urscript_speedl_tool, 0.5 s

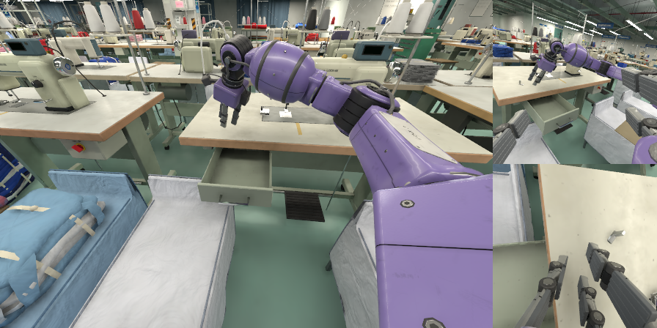R -76 290 631, -21 91 37, 41 -26 88, 24. L -315 109 149, 77 7 64, 61 -39 -69, 128. Camera 479, 0 62 78, 100 0 0

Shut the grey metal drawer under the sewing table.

speedl(in_tool([-0.116, -0.203, -0.040, -0.06, -0.19, -0.26]), a=5) # right
rq_move(255) # right
speedl(in_tool([0.000, 0.000, 0.000, 0.00, 0.00, 0.00]), a=5) # left
rq_move(0) # left
